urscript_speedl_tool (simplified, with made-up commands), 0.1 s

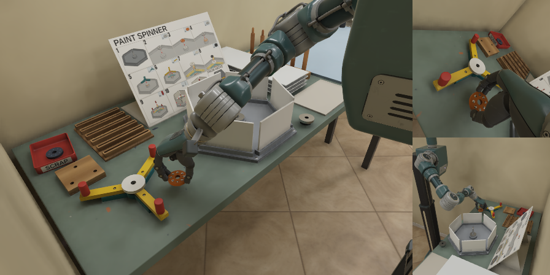R -96 488 498, 0 100 -2, -94 0 34, 39, tips 16 19 124, 24 72 125, 6 74 125, -10 43 56, -22 41 51. Base. Camera 529, -3 60 80, 100 5 0

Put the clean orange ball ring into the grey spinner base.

speedl(in_tool([-0.003, -0.001, -0.231, 0.00, 0.02, 0.25]), a=5)
rq_move(193)
set_thumb([0.001, 0.026, -0.014])
set_index([0.000, 0.000, 0.000])
set_middle([0.000, 0.000, 0.000])
set_ring([0.000, 0.000, 0.000])
set_little([0.000, 0.000, 0.000])
set_base([0.000, 0.000, 0.00])
